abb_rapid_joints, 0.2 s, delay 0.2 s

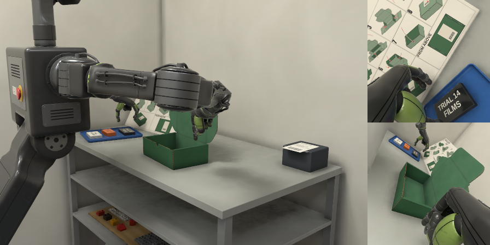R joints 87 73 -98 111 127 -40 -54, 431 -203 137, 9 26 -96, 33 90 28, 0, tips 21 44 80, 18 47 124, 6 43 74, -10 41 67, -22 39 60. L joints 53 79 -64 95 58 -42 14, 514 491 79, 11 25 -96, -98 16 -7, 67, tips 15 -6 124, 24 -88 125, 7 -88 125, -10 -40 66, -21 -39 59. Torso joints 433. Base. Camera -295 -1203 442, 55 81 -20, 83 -56 0
T_ROB_R: MoveAbsJ [87.4,73.1,-97.6,111.0,126.6,-39.9,-53.9], vmax, fine, tool0;
T_ROB_R: g_MoveTo 0.0;
T_ROB_R: Set_thumb [21.1,44.2,80.1];
T_ROB_R: Set_index [17.7,47.0,124.3];
T_ROB_R: Set_middle [5.9,43.5,74.1];
T_ROB_R: Set_ring [-9.8,40.7,66.5];
T_ROB_R: Set_little [-22.4,39.1,59.6];
T_ROB_L: MoveAbsJ [53.3,79.5,-63.7,95.3,58.2,-42.1,13.6], vmax, fine, tool0;
T_ROB_L: g_MoveTo 66.7;
T_ROB_L: Set_thumb [14.5,-6.1,124.4];
T_ROB_L: Set_index [23.5,-87.9,125.5];
T_ROB_L: Set_middle [6.6,-87.6,125.0];
T_ROB_L: Set_ring [-9.7,-40.4,65.9];
T_ROB_L: Set_little [-21.3,-39.4,59.2];
Set_torso [433.2];
Set_base [0.0,0.0,0.0];

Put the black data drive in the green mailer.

T_ROB_R: MoveAbsJ [87.5,73.1,-97.5,111.0,126.5,-40.0,-53.7], vmax, fine, tool0;
T_ROB_R: Set_thumb [21.1,44.4,80.2];
T_ROB_R: Set_index [17.5,47.3,124.5];
T_ROB_R: Set_ring [-10.0,40.2,66.8];
T_ROB_R: Set_little [-22.4,38.8,60.1];
T_ROB_L: MoveAbsJ [51.6,79.2,-64.3,95.0,55.8,-40.6,16.4], vmax, fine, tool0;
T_ROB_L: g_MoveTo 67.0;
T_ROB_L: Set_thumb [14.6,-5.9,124.3];
T_ROB_L: Set_index [23.5,-88.0,125.5];
T_ROB_L: Set_middle [5.8,-88.0,125.0];
T_ROB_L: Set_ring [-9.7,-40.5,66.0];
T_ROB_L: Set_little [-21.2,-39.4,59.2];
Set_base [0.1,0.0,0.0];
